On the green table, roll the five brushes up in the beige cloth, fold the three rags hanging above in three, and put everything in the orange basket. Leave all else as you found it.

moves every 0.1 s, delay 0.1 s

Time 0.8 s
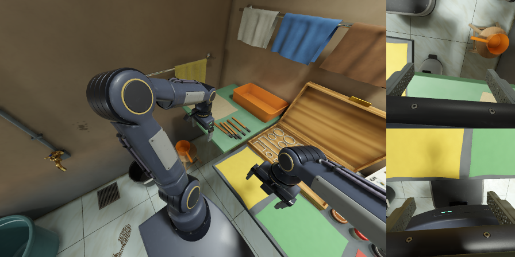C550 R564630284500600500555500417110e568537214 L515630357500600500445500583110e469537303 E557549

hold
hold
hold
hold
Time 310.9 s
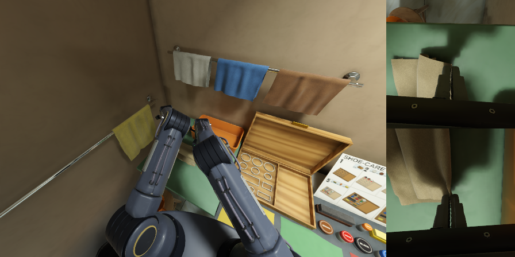C545 R510678373499600500555500584002e512582303 L460679403500600500554500584002e482584336 E515545

R505513505 L504511505
R503508503 L503507502
R502503500
hold
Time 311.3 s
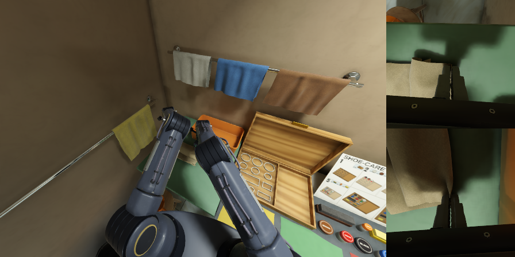C545 R511683375499600500555500584002e514587306 L462683405500600500554500584002e482588338 E515545

L500498499
R500499499500500500512 L500499499500500500512
L500499499
R501499499
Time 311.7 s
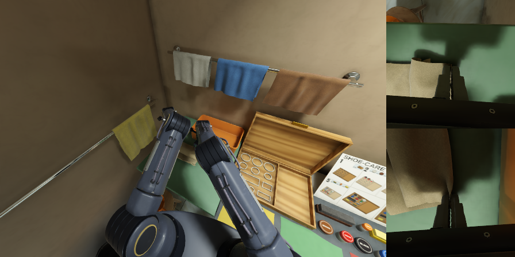C545 R511683375499600500555500584002e514587306 L462683405500600500554500584002e482588338 E515545

hold
hold
hold
R500498499 L501497499
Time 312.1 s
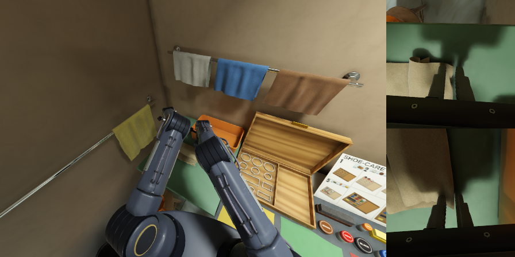C545 R511683375499600500555500584014e514587306 L462683405500600500554500584014e482588338 E515545

R500491498 L501491498
R500484497500500500504 L500484498500500500504
R500481496 L499480497
R500482496500500500505 L499481496500500500505
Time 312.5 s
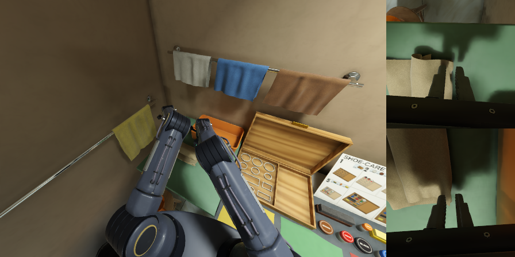C545 R511679375499600500554500584014e514585305 L461679405500600500554500584014e482586337 E515545

R498488493 L498488493
R495495489 L496495489
R491499485e490495491 L493499484
R488499480500500500504e488493487 L490499479500500500504
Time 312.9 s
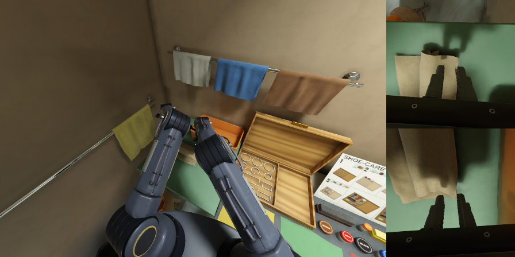C545 R509675372499600500555500584019e513581302 L460675402500600500554500584019e483582335 E515545

R485500474e487490484 L487499474
R482499470e486488481 L485498471
R480499466e485487478 L484499467
R480500465e485488478 L484499466
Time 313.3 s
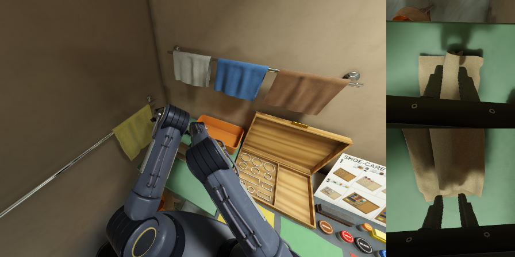C545 R502675361499600500555500584023e508576295 L454675391501600500554500584023e482575331 E515545

R488500477 L490499477
hold
R501500499
L501499500
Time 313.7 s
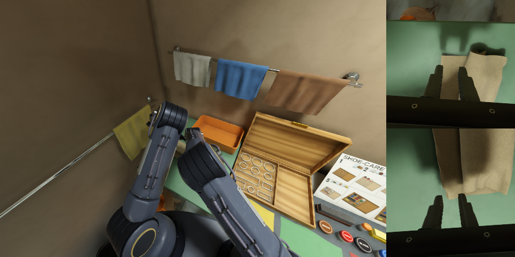C545 R498675354500600500554500584023e504573289 L451675384501600500554499584023e481570328 E515545

R500500499 L500500498
R497505499500499500500 L499505496500499500500
R494511499500498500500 L499511493500498500497
R493514499500497500500 L499514492500498501500
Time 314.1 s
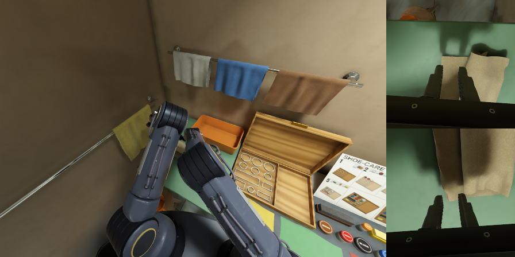C545 R497677354500600500554500584023e503573289 L450677383501600500553500585023e481571329 E515545

R494514499 L499514492500498501500
R496512499 L500511494
R498509499 L500509497
R499507499500499501500 L501507499
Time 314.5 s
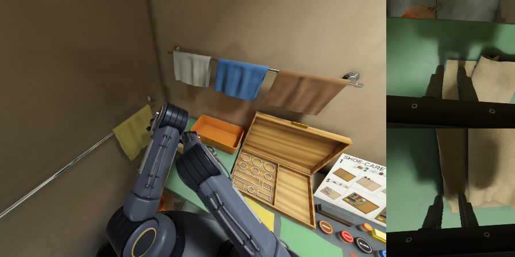C545 R495683354500600500552500586023e502577291 L450683381500600500552500586020e482573330 E515545

R500507499 L501506499
R500506499 L501505499
R500504499 L500504499
R500502499 L500503499
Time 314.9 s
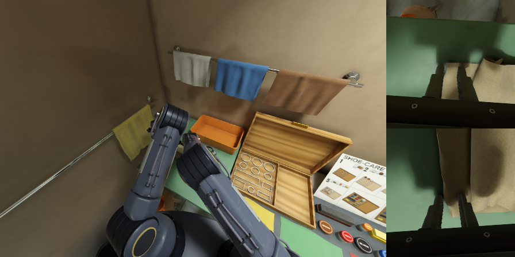C545 R494686354499600500551501586023e502579292 L450686381500600500552500586020e481575331 E515545

R501502499 L501502499
hold
R501501499
R501501499500500500496 L500501499500500500496
hold
R501501499500500500496 L501501498500500500496
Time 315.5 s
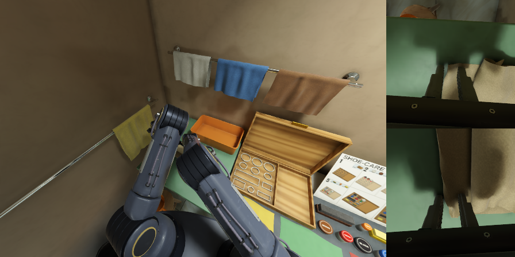C545 R494686354499600500551501586023e502579293 L450686381500600500552500586020e481575332 E515545

hold
R501501499500500500496 L500501498500500500496
R501501498500500500496
R501501498500500500496
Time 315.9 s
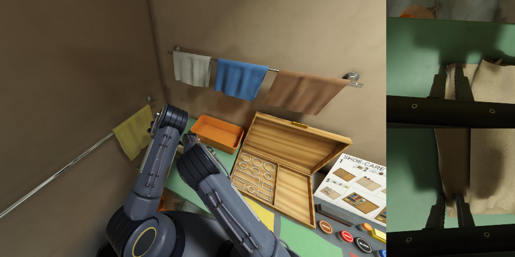C545 R494686355499600500551500586016e502580293 L450686381500600501552499586012e481575332 E515545

hold
hold
hold
R501501498500500500497 L500501498499500500497
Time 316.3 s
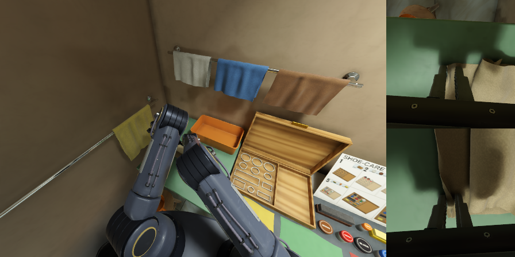C545 R494686355499600501551500586012e502579293 L450686381500600501552499586012e481575332 E515545

R501501498500500500505 L500501498499500500505
R501501498500500500505
R501501498500500500505
R501501498500500500505 L500501498500500500497
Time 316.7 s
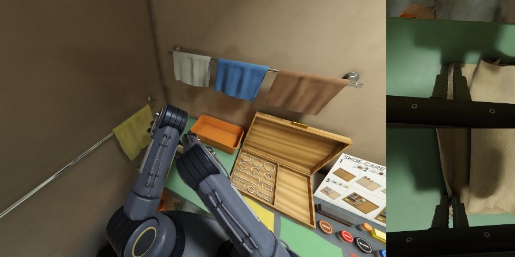C545 R494686354499600501551500586004e502579292 L450686381500600500552500586007e481575332 E515545

R501501499500500500505
R501501499500500500505
hold
L500501498500500501497
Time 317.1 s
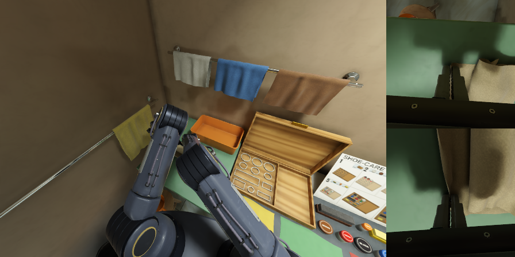C545 R494686354499600501551500586002e502579292 L450686381501600500552499586002e481575332 E515545

hold
hold
R500498499 L499498498500499500505
R498496499 L498496498
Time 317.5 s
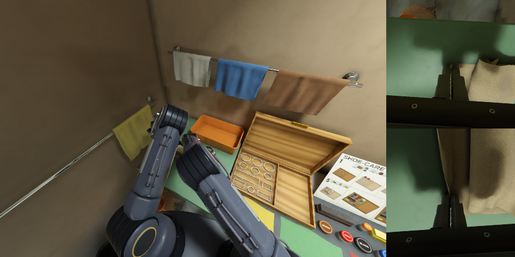C545 R494686354499600501551500586002e502579292 L450686381500600501552500586002e481575332 E515545

R497493499500499500500 L497493499500499500500
R496491499 L496491499500499500500
R495490500501499499500e496500495 L495490500
R494490501e494501494 L494490501502499499500e491494498
